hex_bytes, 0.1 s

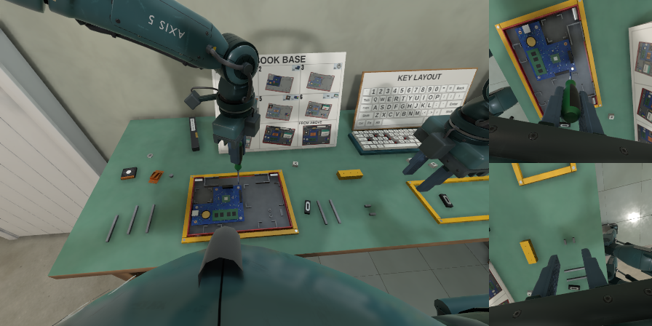R 366 323 249, 0 100 0, 9 0 -100, 34. L -15 323 319, 0 100 0, 40 0 92, 22. Base. Head -5 48. Camera 1298, 0 74 67, 100 0 0

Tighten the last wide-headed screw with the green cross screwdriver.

800800800800800800B0980680E8388017FF762FFF800800800800800
